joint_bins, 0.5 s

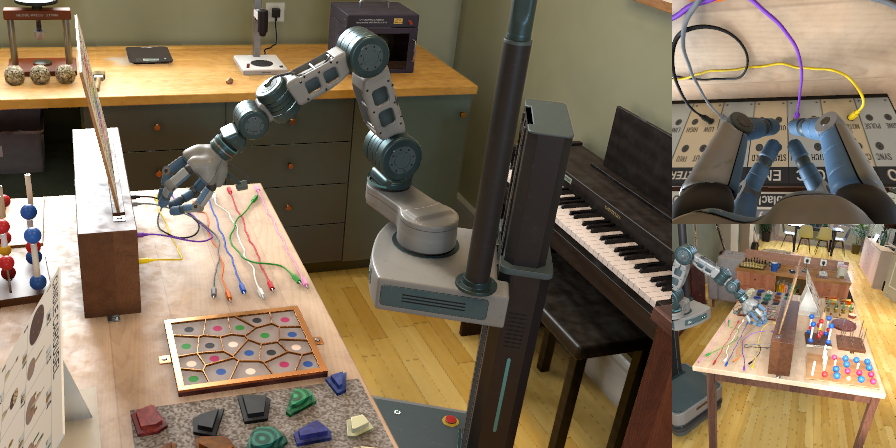R joints 49 -81 15 112 5 10 -40, 633 126 127, 62 28 -73, 18 85 49, 23, tips 0 -21 158, 21 0 157, 0 21 158, -21 0 158. Torso joints 553. Base. Camera 37 1670 925, 12 -88 -45, -98 -17 7

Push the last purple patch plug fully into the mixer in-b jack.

121 133 123 131 176 152 173 36 128 128 128 128 128 128 128 128 128 128 128 128 128 128 128 128
